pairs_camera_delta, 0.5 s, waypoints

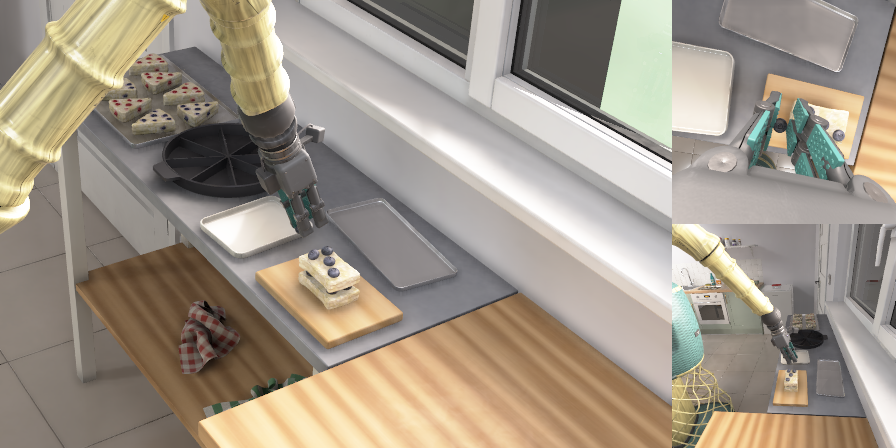R -47 -11 1838, 25 70 67, 51 49 -70, 19. Base. Camera 1105, 5 -84 -54

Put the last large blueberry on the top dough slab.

position x=+75 y=+52 z=-50 rotation rx=-0.9 ry=+8.5 rz=+5.2 grip=-1 | base forward=+0 left=+0 turn_left=+0.0
